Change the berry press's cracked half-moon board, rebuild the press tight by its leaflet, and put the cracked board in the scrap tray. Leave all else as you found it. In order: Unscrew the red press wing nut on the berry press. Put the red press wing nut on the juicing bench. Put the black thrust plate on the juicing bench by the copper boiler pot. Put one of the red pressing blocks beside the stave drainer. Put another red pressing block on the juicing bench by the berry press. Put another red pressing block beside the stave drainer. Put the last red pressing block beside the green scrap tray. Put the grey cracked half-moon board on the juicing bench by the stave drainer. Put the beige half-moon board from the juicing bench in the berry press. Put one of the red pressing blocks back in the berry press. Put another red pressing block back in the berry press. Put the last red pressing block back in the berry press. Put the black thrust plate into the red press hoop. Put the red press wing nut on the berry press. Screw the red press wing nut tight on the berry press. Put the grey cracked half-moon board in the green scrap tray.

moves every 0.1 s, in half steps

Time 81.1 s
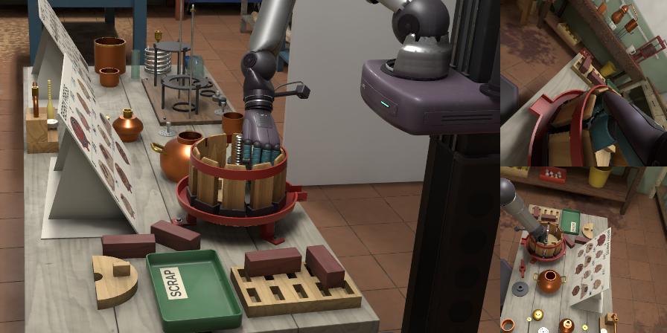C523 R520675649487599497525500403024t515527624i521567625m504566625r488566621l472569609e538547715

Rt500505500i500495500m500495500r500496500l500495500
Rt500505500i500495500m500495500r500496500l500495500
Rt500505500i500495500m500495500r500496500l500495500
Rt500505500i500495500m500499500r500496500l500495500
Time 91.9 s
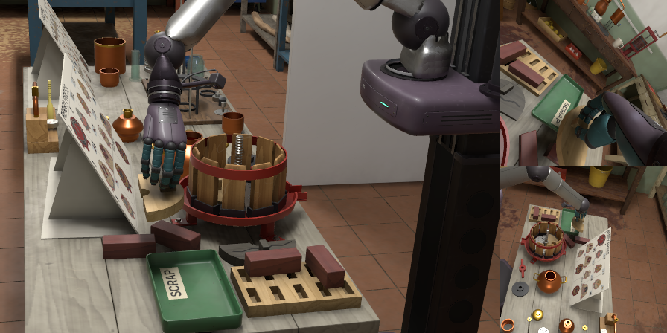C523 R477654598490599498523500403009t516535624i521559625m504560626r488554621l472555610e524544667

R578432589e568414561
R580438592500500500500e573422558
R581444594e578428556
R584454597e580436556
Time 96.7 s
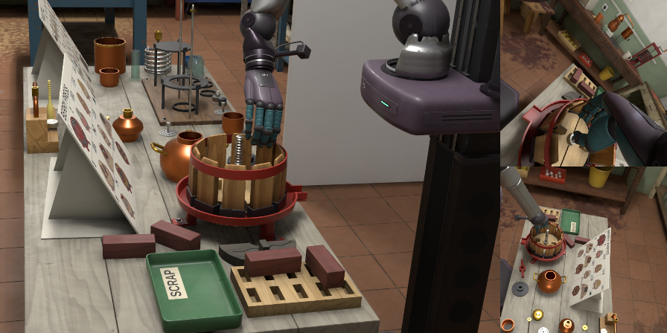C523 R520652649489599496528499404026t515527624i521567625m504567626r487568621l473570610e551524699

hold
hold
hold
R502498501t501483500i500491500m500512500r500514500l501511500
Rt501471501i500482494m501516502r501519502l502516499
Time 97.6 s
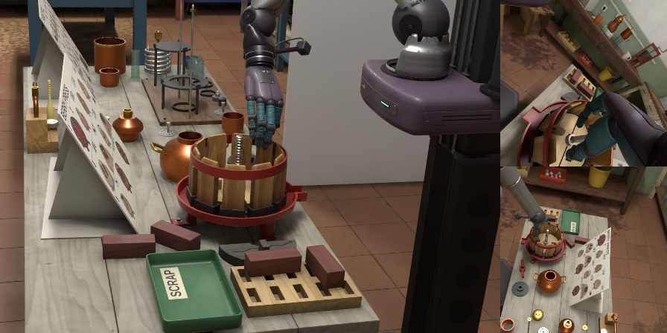C523 R520651649490599496528499404059t516495625i521541616m504596628r488598622l473597606e552524699

Ri499494494m500520496r499512498l498510495
Ri500496495m500515496r499508499l499507496
Ri500497495r500506499l499504498
Ri500497495r500504499l499502499
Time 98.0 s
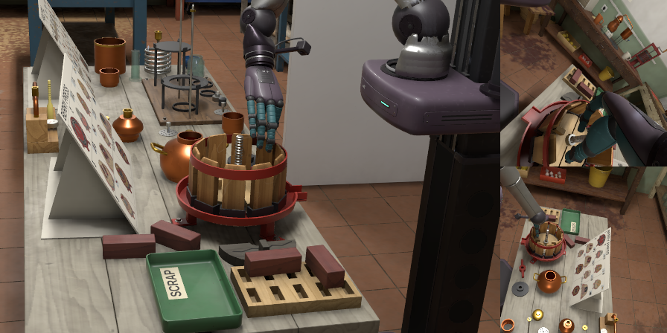C523 R520651649490599496528499404067t516494625i520534608m504617623r487612620l471607600e552524699

Ri500498495
Ri500498495r500501500
Ri500499495
Ri500499495
R486492490499510502500i500499495
R461480470499526502500i500499494
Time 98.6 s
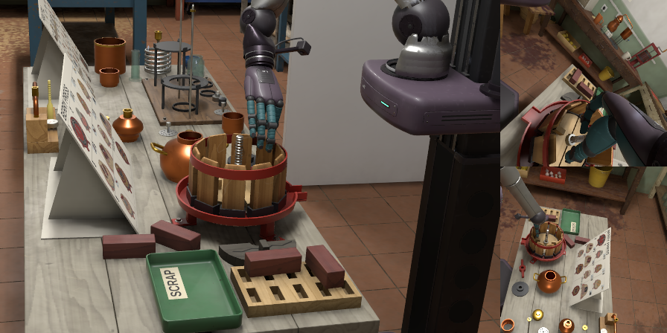C523 R520651649489599496527499404066t516494625i520531598m504618623r487614619l470608600e552524699

R433470450501544504500i500499494
R413466433501556504500i500500495
R403472424502562507500i500500495
R398480421502564507500i500500495
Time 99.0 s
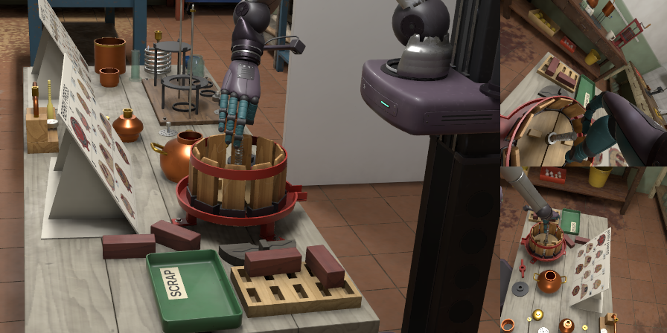C523 R506646639487599500498500400066t516494625i520530590m504618623r487614619l470608600e552522694

R396492420502566507500i500500495
R396506420503566505500i500501495
R398522421503566505500i500501495
R401538424505566506500i500501495
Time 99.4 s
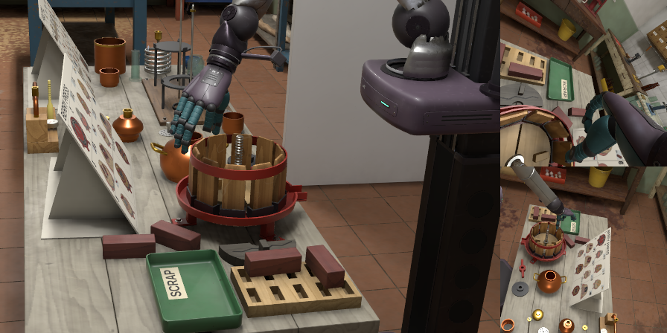C523 R488647626486599508461502408066t516494625i520531583m504618623r487614619l470608600e544525683

R405552427505566506500i500501495e423558422
R412566431505564506500e419572420
R418582437505564504500e418588424
R425592443507566504500e420602423
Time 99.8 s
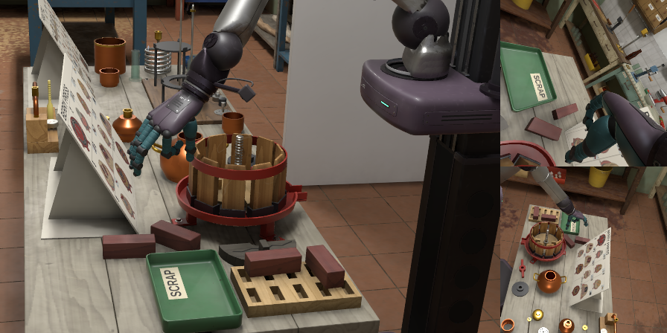C523 R473657614489598515430503429066t516494625i520532578m504618623r487614619l470608600e531535669

R433602451507566504500
R441606458508564502500
R454604466506558502500
R464592473506550502500
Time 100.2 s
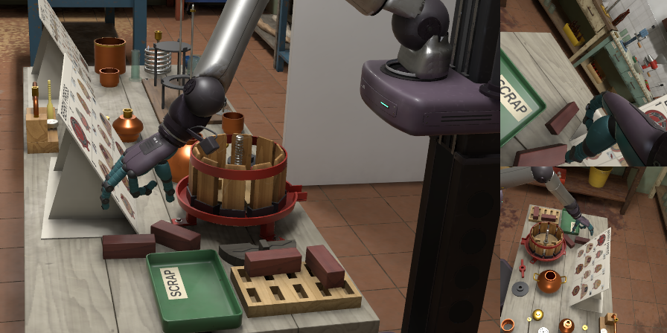C523 R462675606495597522408505460066t516494625i520532578m504618623r487614619l470608600e520554655

R476570483503536503500
R488540492503520503500
hold
R501502502500502500500
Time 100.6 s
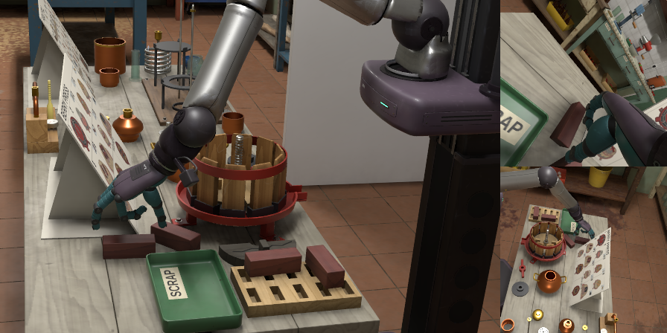C523 R459684603498597524403504475066t516494625i520532578m504618623r487614619l470608600e517563649

hold
hold
hold
R500518500
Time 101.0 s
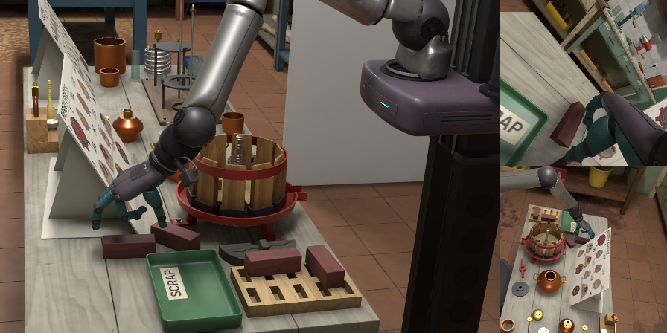C523 R459684604499597524403505475066t516494625i520532578m504618623r487614619l470608600e517564649

R498536499499498502500
R498548499
R500542500
R501526502500500500500
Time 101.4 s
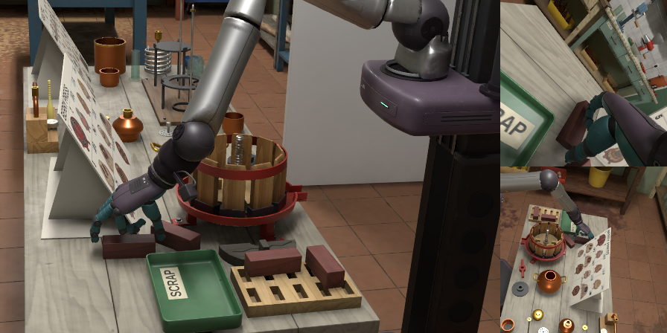C523 R459691603498597524403504475066t516494625i520532578m504618623r487614619l470608600e516569647

R501512502
hold
hold
hold
Rt500508500m500490502
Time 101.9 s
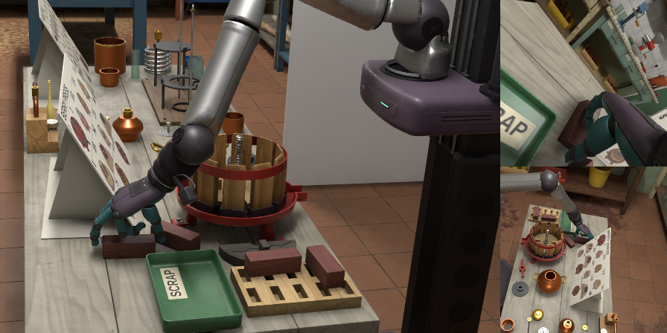C523 R459692603498597524403504475066t516494625i520532578m504618623r487614619l470608600e516570647

Rm500480504
Rm500480503
Rt500505499m499480502
Rt500510500m499480501
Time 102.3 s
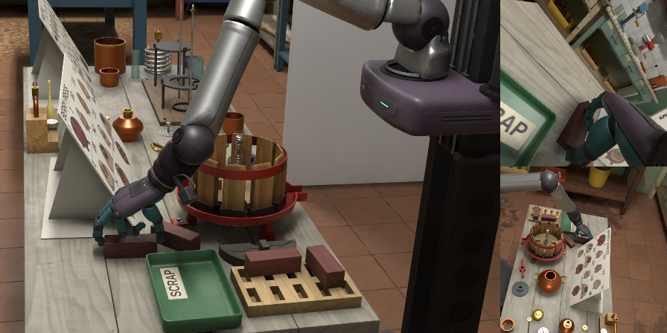C523 R459692603498597524403504475058t517496624i520532578m504605626r487614619l470608600e516570646

Rt499516500m500480501
Rt498520500
Rt496524499
Rt495526499
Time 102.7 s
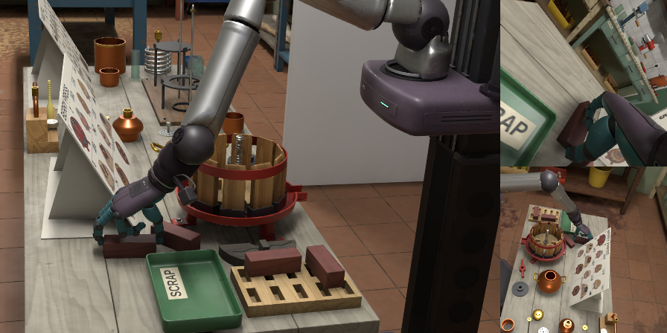C523 R459692603498597524403504475056t518499624i520532578m502607626r487614619l470608600e516570646

hold
hold
R505458504
R510418507500498500500
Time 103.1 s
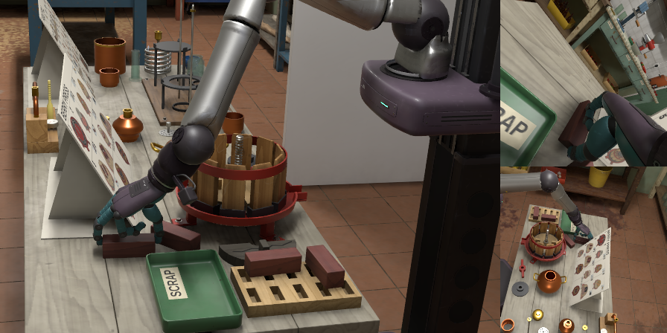C523 R459691603498597524403505475055t516500624i520532578m502609625r487614619l470608600e516569647

R523380515
R536370525500496500500
R551370533
R561374541500496500500
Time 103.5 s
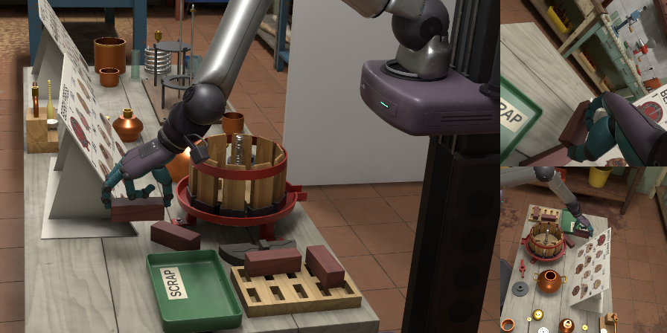C523 R464671606497597524404504473055t516501624i520532578m502609625r487614619l470608600e522551653

R575384549e565390556
R586394554501496498500
R597410561501496498500
R603422567
